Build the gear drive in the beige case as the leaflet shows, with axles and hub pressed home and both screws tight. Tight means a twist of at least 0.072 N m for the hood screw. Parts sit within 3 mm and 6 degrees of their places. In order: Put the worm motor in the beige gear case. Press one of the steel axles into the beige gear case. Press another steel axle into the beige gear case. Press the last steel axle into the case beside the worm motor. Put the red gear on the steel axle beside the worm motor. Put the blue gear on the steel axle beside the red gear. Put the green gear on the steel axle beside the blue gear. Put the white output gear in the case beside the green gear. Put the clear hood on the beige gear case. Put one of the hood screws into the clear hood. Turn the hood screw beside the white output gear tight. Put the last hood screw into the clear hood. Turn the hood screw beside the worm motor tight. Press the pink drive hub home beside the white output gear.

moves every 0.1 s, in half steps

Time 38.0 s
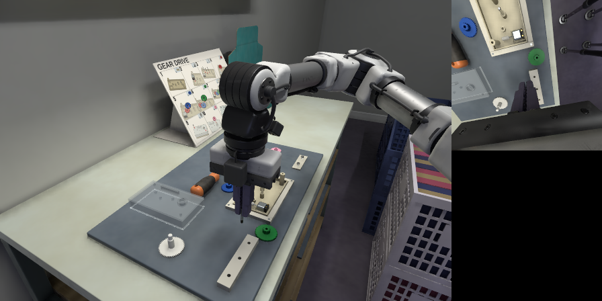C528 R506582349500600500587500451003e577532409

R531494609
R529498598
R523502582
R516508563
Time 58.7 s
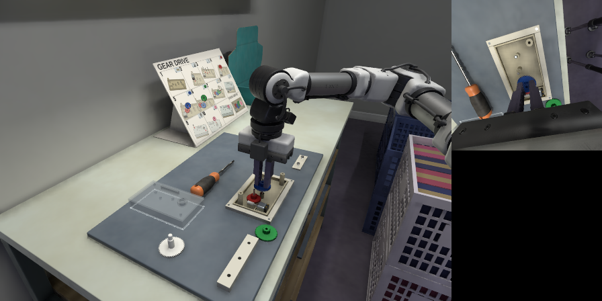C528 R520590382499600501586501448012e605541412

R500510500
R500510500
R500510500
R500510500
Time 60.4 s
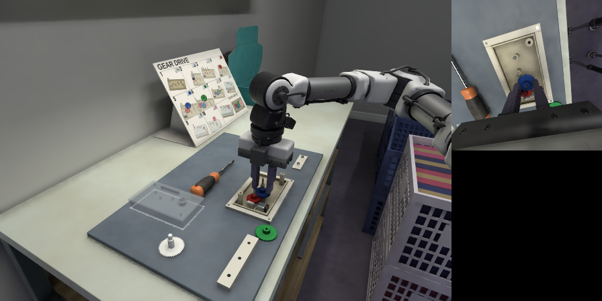C528 R520592382499600501586501448025e605542412

R499474497
R499474490
R500474478
R500478460498498499500
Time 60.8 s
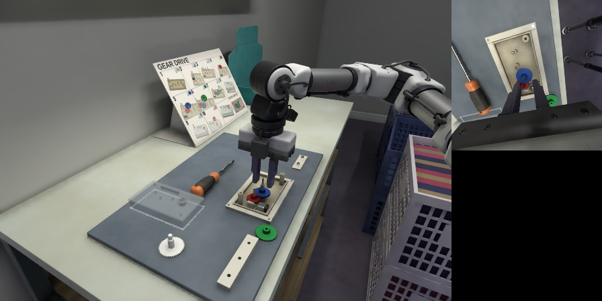C528 R520587379499600501586501448025e604539412

R498484441
R499492422500498500500
R499498411500496500500
R498504420
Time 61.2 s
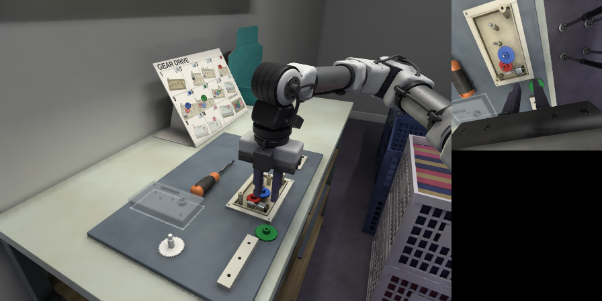C528 R519585361500600501587501451025e595536412

R499510437498498499500
R500518457
R499522473
R499518487
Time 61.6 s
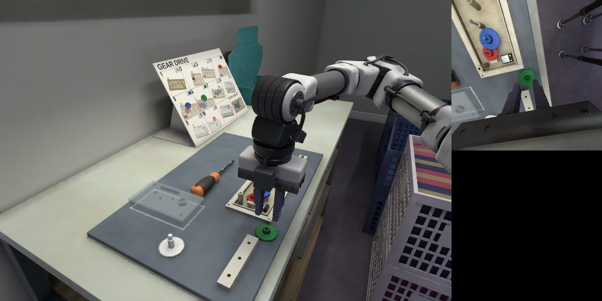C528 R519589353500600500587500451025e588536411

R499512497
R500506500
R500504500
hold
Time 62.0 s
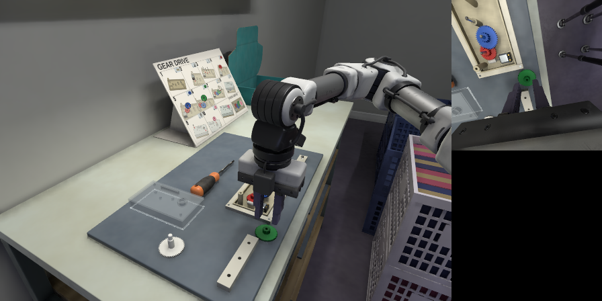C528 R519590353500600500587500451025e588536411

hold
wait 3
R500512500
R501522498
R501530498
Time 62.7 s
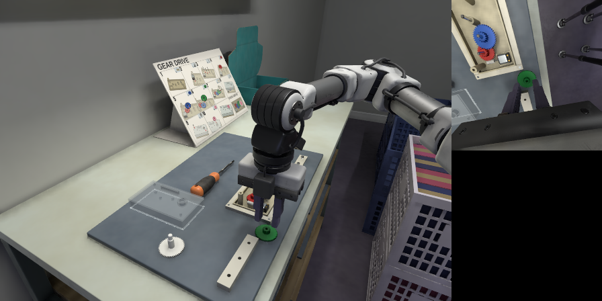C528 R519592353500600500587500451025e588538412

R500530500
R500526500
R500518500
R500508500
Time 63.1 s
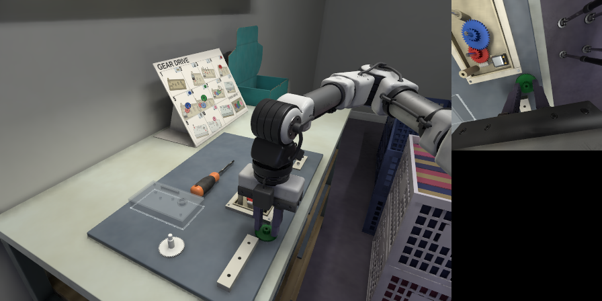C528 R519598353500600500587500451025e587540412

R500502500
hold
hold
R500500500500498500475
hold
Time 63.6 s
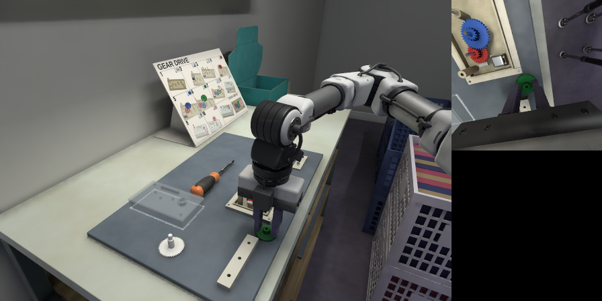C528 R519598353500600500588500452025e587540412

hold
hold
hold
hold
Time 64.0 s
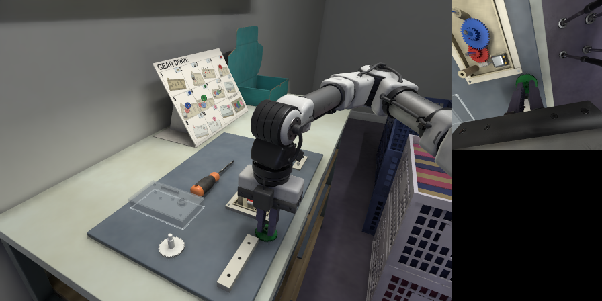C528 R519598353500600500588500452011e587540412

R500496500
R500484500
R499472504e503494499
R500464514
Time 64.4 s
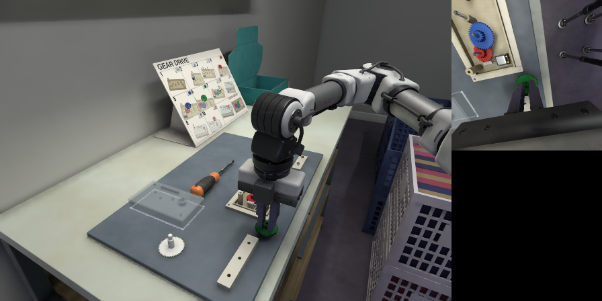C528 R519594354500600500588500452011e588539412

R503462528
R504462545
R503464564500498500500
R503468583501496498500
